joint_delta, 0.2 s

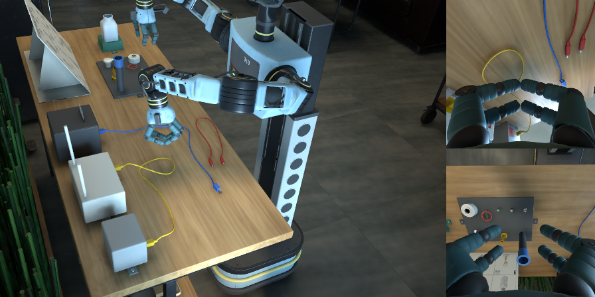R joints 106 89 -76 122 107 -114 -54, 336 -370 1040, 0 0 -100, 0 100 0, 54, tips 19 -35 118, 19 35 118, -19 35 118, -19 -36 118. L joints 117 23 -115 99 111 -89 38, 432 115 933, -8 26 -96, -86 47 20, 0, tips 19 7 109, 19 -8 109, -19 -8 109, -19 8 109. Torso joints 625. Base. Camera 815 1183 1863, -37 -68 -64, -90 43 7

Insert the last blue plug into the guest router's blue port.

R500500500501499500500501t500500500i500500500m500500500r500500500 L528572469550544479579500t500499499i500502499m500502499r500498499
